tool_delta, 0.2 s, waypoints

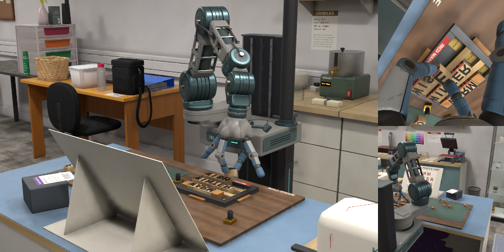R 128 504 1501, -10 99 -8, -73 -12 -67, 29, tips 0 -23 158, 116 0 145, 0 25 157, -119 0 143. Base. Camera 585, 0 24 97, 100 1 0

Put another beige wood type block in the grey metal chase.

R512498507499500492485t500503499i500500499m500496499r499500500 B500500500
